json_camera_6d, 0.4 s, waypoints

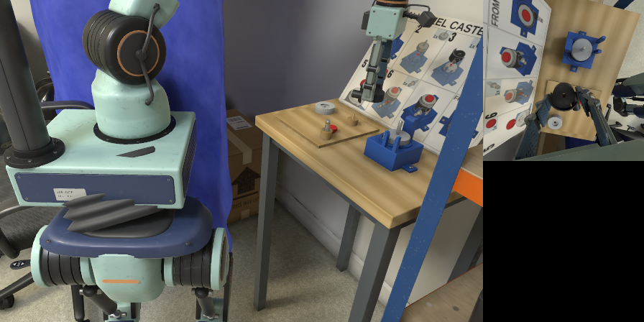R 311 -173 868, -2 85 53, -56 43 -71, 59. Base. Camera 1250, 2 -85 -52
{"arm": {"position": [0.311, -0.173, 0.868], "rotation": [0.832, 0.309, -0.461, -0.555, 0.431, -0.712], "gripper": 0.059}, "base": [0.000, 0.000, 0.000]}

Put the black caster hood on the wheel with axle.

{"arm": {"position": [0.322, -0.161, 0.825], "rotation": [0.995, 0.072, -0.069, -0.096, 0.523, -0.847], "gripper": 0.046}, "base": [0.000, 0.000, 0.000]}
